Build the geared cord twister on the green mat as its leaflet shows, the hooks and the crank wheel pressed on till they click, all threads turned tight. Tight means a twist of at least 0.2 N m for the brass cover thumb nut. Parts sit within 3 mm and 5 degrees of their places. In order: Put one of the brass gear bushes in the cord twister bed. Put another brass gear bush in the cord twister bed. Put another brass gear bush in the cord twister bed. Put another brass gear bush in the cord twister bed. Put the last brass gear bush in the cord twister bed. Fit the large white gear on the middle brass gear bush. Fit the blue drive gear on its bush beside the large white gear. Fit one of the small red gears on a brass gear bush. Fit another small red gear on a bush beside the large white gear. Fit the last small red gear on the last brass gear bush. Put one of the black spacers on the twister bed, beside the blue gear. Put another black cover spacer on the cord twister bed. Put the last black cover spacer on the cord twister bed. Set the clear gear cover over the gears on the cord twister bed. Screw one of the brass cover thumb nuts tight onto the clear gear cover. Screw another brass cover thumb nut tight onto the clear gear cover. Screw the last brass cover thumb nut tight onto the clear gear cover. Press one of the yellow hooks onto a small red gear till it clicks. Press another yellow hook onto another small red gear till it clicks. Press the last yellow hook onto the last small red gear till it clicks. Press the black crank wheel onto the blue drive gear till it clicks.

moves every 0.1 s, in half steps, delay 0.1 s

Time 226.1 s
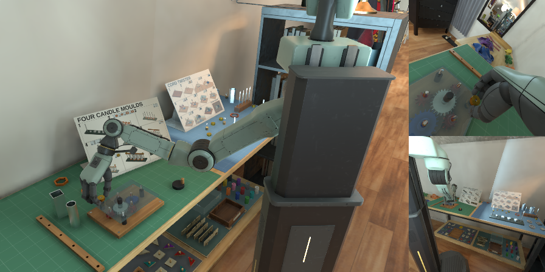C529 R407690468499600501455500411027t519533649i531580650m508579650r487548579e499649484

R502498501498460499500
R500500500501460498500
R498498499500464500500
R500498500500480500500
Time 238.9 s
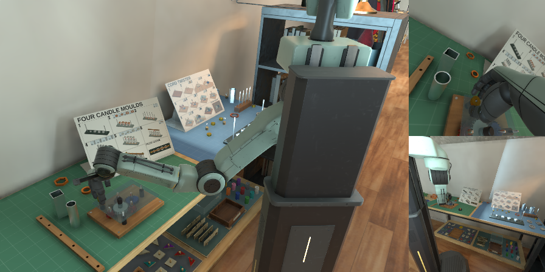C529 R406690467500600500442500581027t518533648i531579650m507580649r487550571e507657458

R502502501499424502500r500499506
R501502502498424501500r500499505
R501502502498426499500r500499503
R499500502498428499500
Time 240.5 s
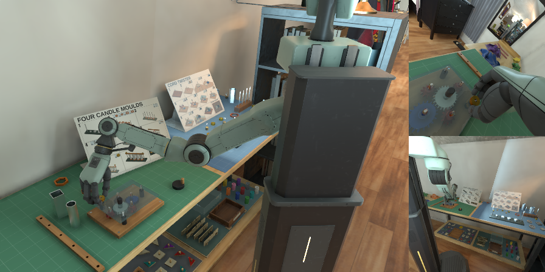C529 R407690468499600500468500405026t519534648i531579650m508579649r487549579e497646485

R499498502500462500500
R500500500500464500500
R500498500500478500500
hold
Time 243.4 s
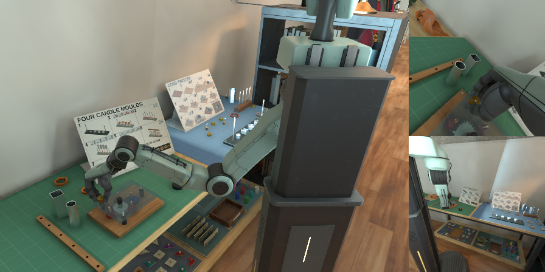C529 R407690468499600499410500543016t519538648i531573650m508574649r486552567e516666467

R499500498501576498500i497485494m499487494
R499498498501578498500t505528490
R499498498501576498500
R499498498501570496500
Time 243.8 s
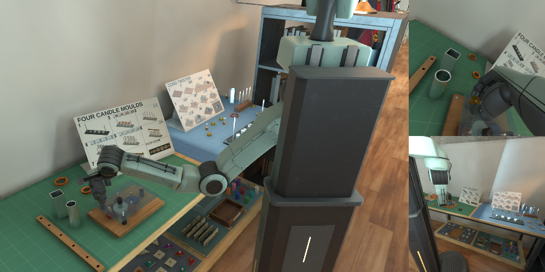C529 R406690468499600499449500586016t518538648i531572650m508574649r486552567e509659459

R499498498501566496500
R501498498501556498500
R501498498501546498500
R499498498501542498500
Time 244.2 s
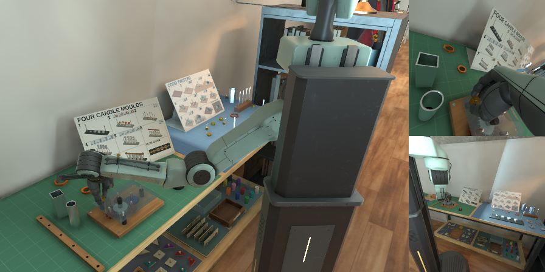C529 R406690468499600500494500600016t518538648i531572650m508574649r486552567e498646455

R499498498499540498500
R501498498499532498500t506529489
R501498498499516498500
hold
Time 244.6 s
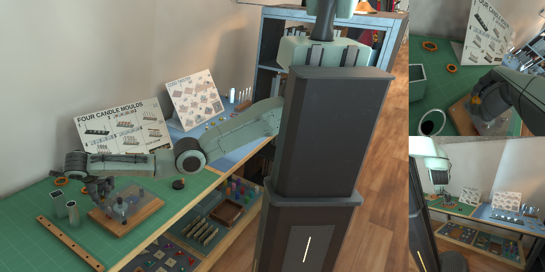C529 R406690468499600501520500598016t518538648i531573650m508574649r486552567e490633453

R501498498
hold
Rt504517495i498492497m500492497
R501498498500496500500t500502500i500499500m500499500
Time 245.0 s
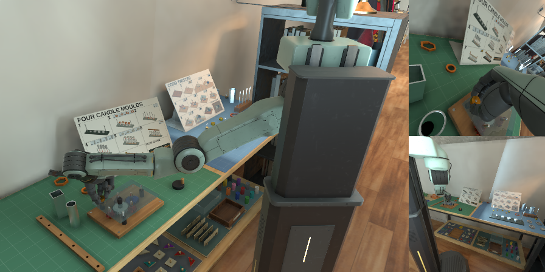C529 R406690468499600500521500598016t518538648i531573650m508574649r486552567e489632453

R501498498500494500500t500499500i500501500m500501500
R501498498499494498500
R501500498499486498500t500500499i500500499m500500499
R501500498500470500500t500499500i500500499m500500499
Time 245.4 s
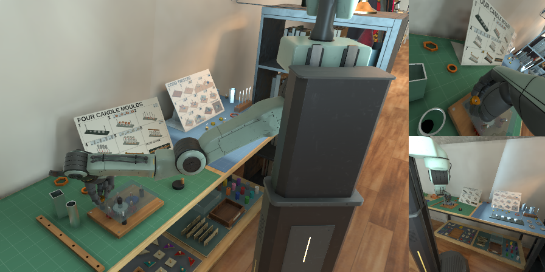C529 R406690468500600500517500599020t518536648i531575650m508576650r486552567e490633453

R502500499500460500500t500497500i500503500m500503500
R502500499500456500500m500503500
R502502501500452500500
R502502501500442500500
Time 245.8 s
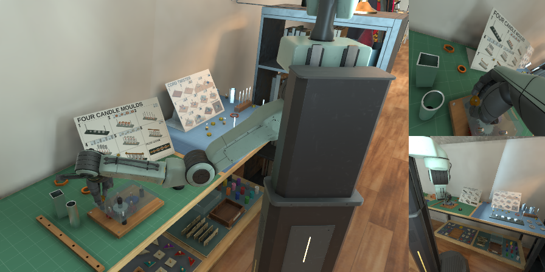C529 R406690467500600500485500599026t518533648i531578650m507579650r486552567e497645455

R502502501500432500500t501500500m500499500r500499504
R502502501500428500500i500501500r500497507
R502500501500424500500r500497508
R501500502500422500500m501500500r500499507
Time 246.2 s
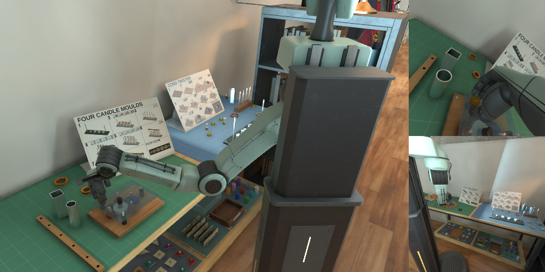C529 R407690467500600500437500578026t518533648i531579650m507579649r487549572e508659459

R502502501499424502500r500500505
R502502501499426502500r500500503
R501502502498426499500r500500502
R501500502498428499500
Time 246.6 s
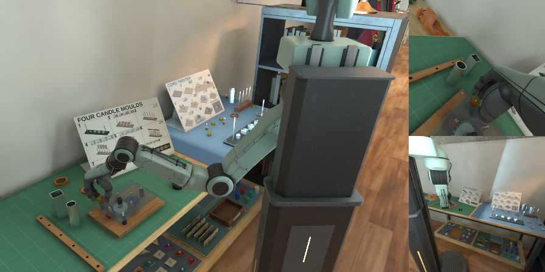C529 R407690468500600501404499530026t519533648i531579650m508579649r487549579e516666466

R499500502498428499500t501500500r500500501
R499502502498428499500
R499500502498428499500
R500502500498428499500
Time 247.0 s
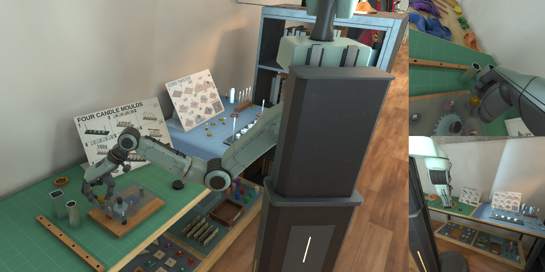C529 R407690468500600501403500474026t519533648i531579650m508579649r487549580e515666474

R499500502496426499500
R499500502497426497500
R499500502499428498500
R499500502499432498500
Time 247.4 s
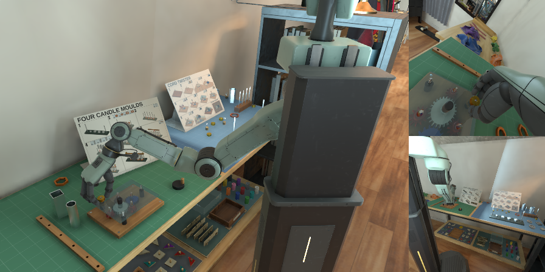C529 R407690468499600501433500426026t519533648i531579650m508579649r487549580e507658481

R501498502499438498500
R502498501498448499500
R500498500498458499500
R500498500500460500500
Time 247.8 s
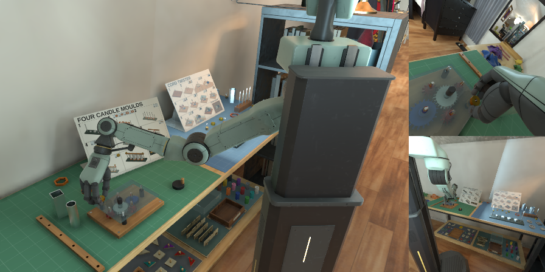C529 R407690468499600500471500404026t519533648i531579650m508579649r487549580e496645485

R500498500501462498500
R500500500501470498500
R500498500500484500500
hold
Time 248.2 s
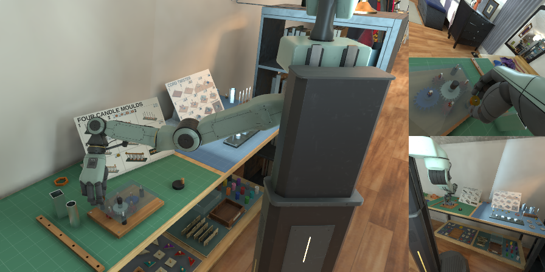C529 R407690468500600500496500400026t519533648i531579650m508579649r487549580e488631486

hold
hold
R500500500500504500500t500501500i500497500m500498500
R500500500500506500500t500503500i500495500m500496500
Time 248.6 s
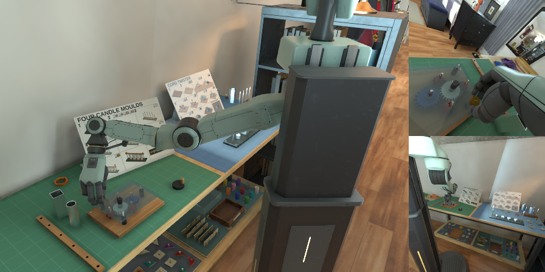C529 R407690468500600500497500400026t519533648i531579650m508579649r487549580e487630486

R500500500500506500500m500496500
R502500501500504500500t500503500i500495500m500496500
R502500501500504500500t500504499i499497499m500498499
R500500500500508500500t502519494i498491496m499492496r500500497
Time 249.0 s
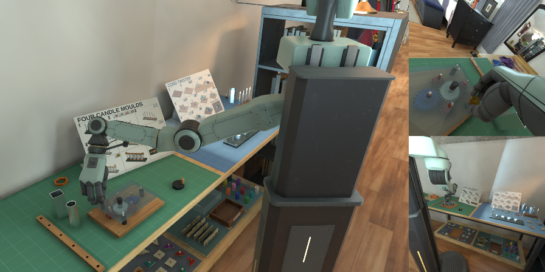C529 R407690468500600500493500400020t519535648i531574650m508575650r487549580e489632486

R500500500500524500500t504532488i497485494m499485493r500500496
R502500501500538500500t505535486i497483494m499484493
R500498500500544500500i497482494m499484493r500500497
R501500498500546500500t505534486r500500497
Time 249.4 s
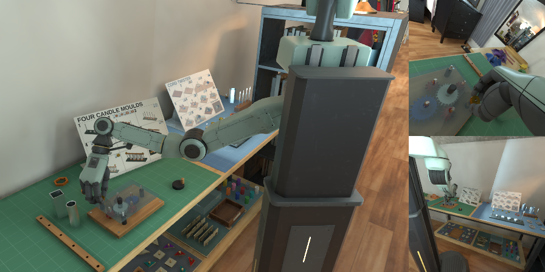C529 R407690468500600500472500404016t519538648i531573649m508574649r487549576e494641485

R501500498499556502500r500500497
R501500498500566500500r500501497
R501500498500570500500r500501497
R501500498502572501500
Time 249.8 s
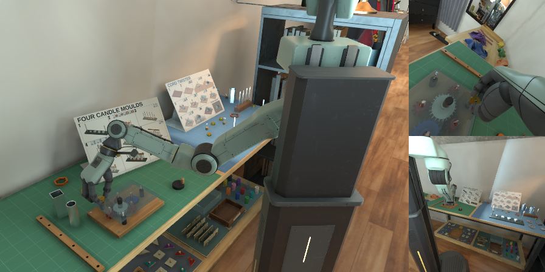C529 R407690468500600500432500427016t519538648i531573650m508573649r487549572e504655483

R501500498502574501500t505533487i497483494r500501497
R501500498500574500500
R501500498500572500500t505531488i497484494m499486494r500501498
R501500498502572501500t505530488i497485494r500501498
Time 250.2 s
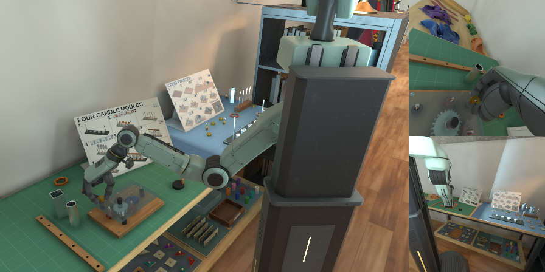C529 R407690468500600499403500475016t518538648i531573650m508574649r486551569e514664476

R501500498502572501500t505529489
R499500498502570501500m500487494
R499500498502572499500
R499500498502574499500t505530488i497484494m500486494
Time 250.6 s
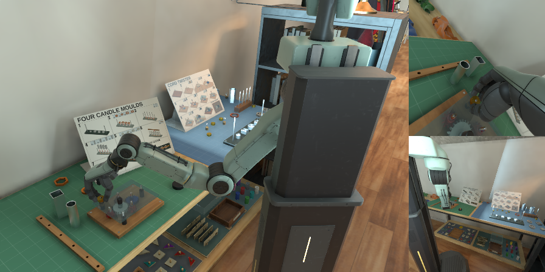C529 R407690468499600499405499530016t518538648i531573650m507574649r486551567e517667469

R499500498501574498500
R499500498501576498500
R499500498502578499500t505531488
R499500498502574499500
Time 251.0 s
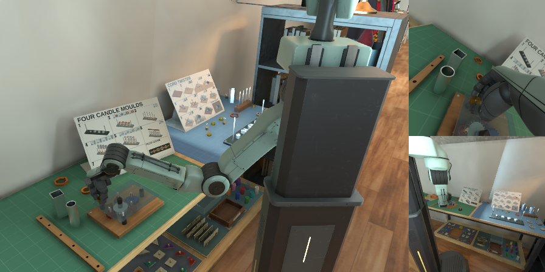C529 R407690468499600499437500578016t518538648i530573650m507574649r486551567e511662461

R498500499501570498500
R498498499501568498500
R498498499501558496500
R498498499501546496500
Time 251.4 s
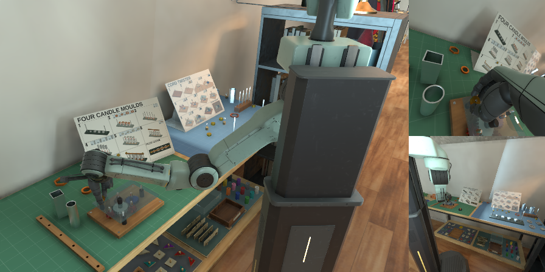C529 R406690468498600500485500599016t518538648i530573650m507574649r486551567e500650455

R498498499499540498500
R498500499498540499500
R501498498501532498500
R501498498501516498500
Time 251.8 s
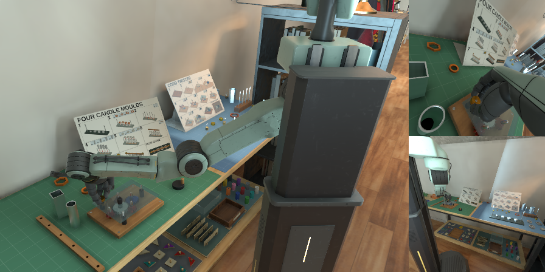C529 R406690468499600500517500599016t517538648i530573650m507574649r486551567e491636454

hold
hold
hold
R500498500498498499500t504517495i499491497m500492497
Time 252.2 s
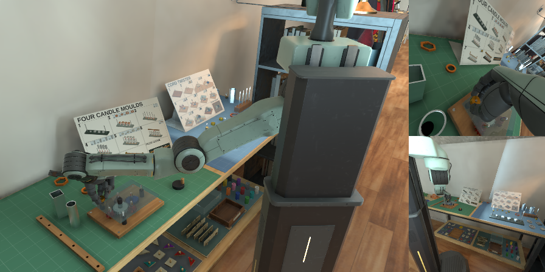C529 R406690468499600501521499598016t518538648i530573650m507574649r486551567e489632453

R500498500498496499500t500502500i500499500m500499500
R501500498500494500500t500499500i500501500m500501500
R501500498500490500500
R499500498501478498500t500500499i499500499m500501499
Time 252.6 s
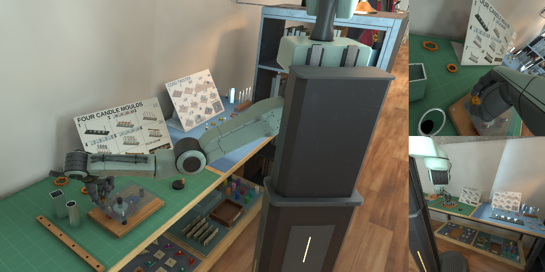C529 R406690468499600500517500598020t518536648i531575650m507576650r486551567e490633453

R500500500501464498500t500499500i499500500
R502500501500456500500t500497500i500502500m500502500
R502500499500454500500i500502500m500502500
R502502499500446500500m500502500
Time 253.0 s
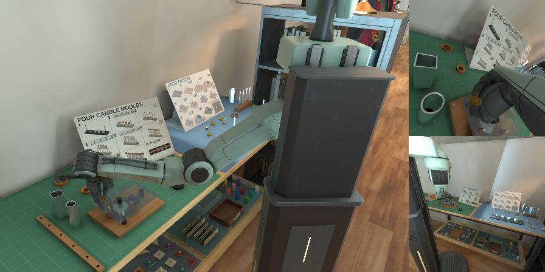C529 R406690468500600500489500599024t518534648i530577650m507578649r486551567e496644454

R502502501500436500500
R501502502499428502500r500499501
R501500502499424502500t501500500i500501500r500498506
R504500501500424500500m501500500
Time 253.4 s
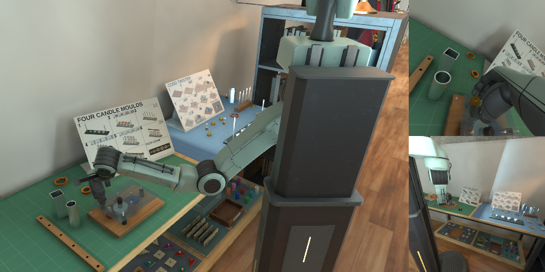C529 R406690467500600500441500581026t518533648i530578650m507579649r486551568e507658458

R502502501500424500500t501500501r500499507
R500502500498424499500t501500501r500499507
R501502502498426499500
R501500502498428501500r500500503
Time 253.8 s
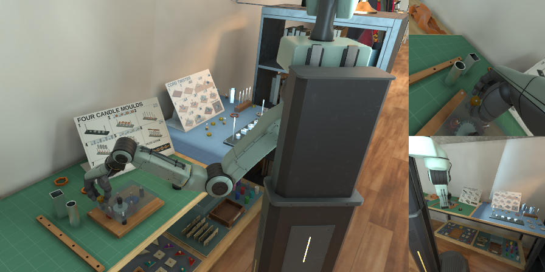C529 R407690467500600501406500535026t519533649i530579650m508579649r487549577e515666466

R502502501498428501500
R499500502498428499500r500500501
R499500502498428499500
R499502502498428499500
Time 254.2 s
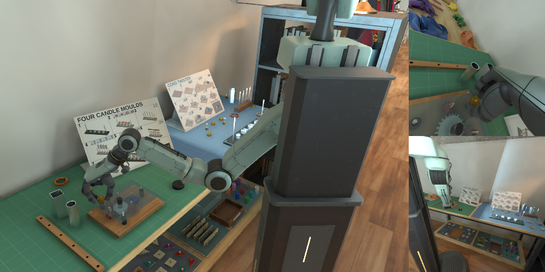C529 R407690468499600501402500480026t519533649i530579650m508579649r487549579e516666473

R499502502498426499500
R499502502497426497500
R499500502497428497500
R499500502499432498500
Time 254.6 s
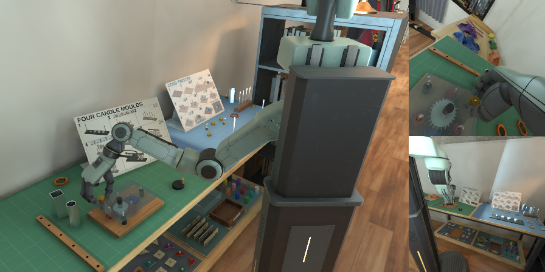C529 R407690468499600501429500430026t520534649i530579650m508579649r487549580e508659480

R501500502499434498500
R502500501499442498500t500499500
R502500501498454499500
R500500500498460499500
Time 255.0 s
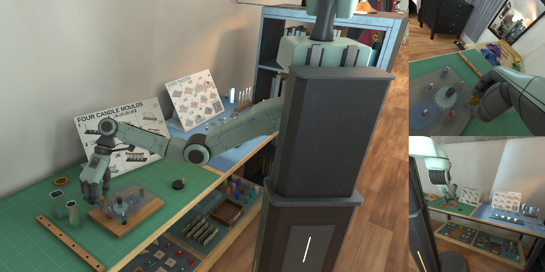C529 R407690468499600501468500405026t520533649i530579650m508579649r487549580e497646485

R499500502501462498500t499499500
R499500502501464498500
R500500500500478500500
hold
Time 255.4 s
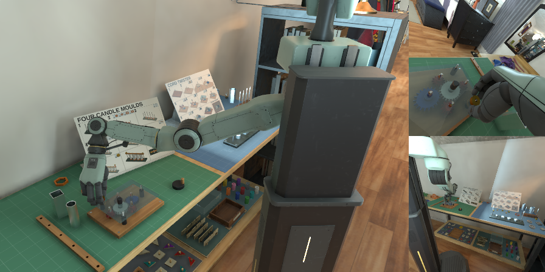C529 R407690468500600500496500400027t520533649i530579650m508579649r487549580e488632486

hold
R500500500
hold
Rt500502500i500499500m500499500
R500500500500502500500t500505500i500496500m500496500
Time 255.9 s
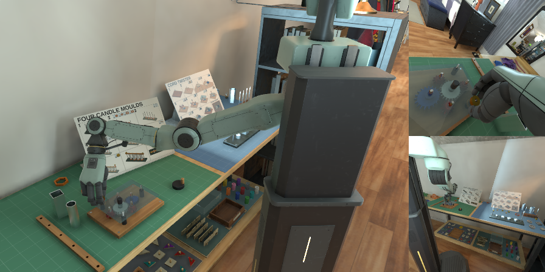C529 R407690468500600500496500400027t519533649i530579650m508579649r487549580e488630486

R500500500500504500500
R500500500500506500500t500505500i500496500m500496500
R500500500500506500500t500499500i500501500m500496500
R502502501500504500500t501507498i500497499m500498499
